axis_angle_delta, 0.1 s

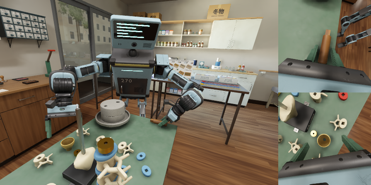R 730 -258 88, 35 9 -93, 25 -97 0, 110. L 506 208 16, -24 -57 -79, -92 39 0, 42. Base. Camera 1183 54 449, -94 1 -33, -1 100 4

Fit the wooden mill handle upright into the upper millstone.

right position: 0.0 0.0 0.0; gripper: 11.0
left gripper: 1.0
